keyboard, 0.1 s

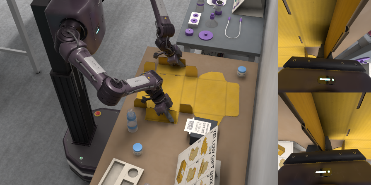R 81 1430 1097, 44 85 -29, 29 18 94, 5. L 163 1430 1485, 52 85 9, 11 -17 98, 4. Base. Camera 1456, -4 74 67, 100 6 0

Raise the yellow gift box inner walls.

R> s1 i3 q2 l1 x5 L> a1 w1 k3 e2 j1 x4
